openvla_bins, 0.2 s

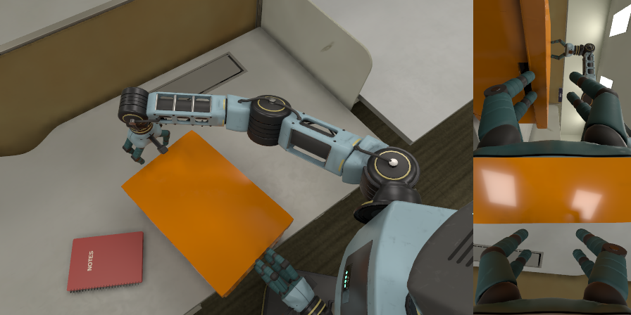R -252 -30 936, -10 39 92, -70 63 -34, 70, tips 19 -43 131, 19 43 131, -19 43 131, -19 -43 131. L 69 253 789, -70 -63 34, -1 -47 -88, 50, tips 18 33 131, 19 -34 131, -19 -33 131, -19 32 131. Camera 995, 0 -48 -88

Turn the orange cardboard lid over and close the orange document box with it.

129 132 135 130 126 129 161 128 128 128 128 128 128 128 128 128 128 128 128 127 125 124 128 128 128 115 128 128 128 128 128 128 128 128 128 128 128 128
